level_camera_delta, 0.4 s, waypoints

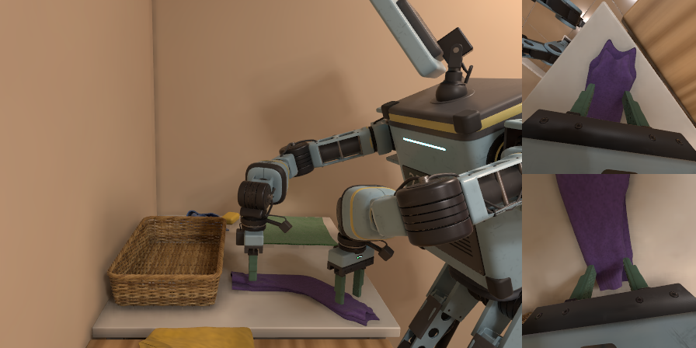R -6 502 1044, 0 100 0, 3 0 -100, 50. L 226 502 932, 1 100 1, -80 1 -60, 50. Base. Camera 1337, 1 22 97, 100 -3 0

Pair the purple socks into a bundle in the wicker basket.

R529466490501490497500 L482460462500447499500 B500500500
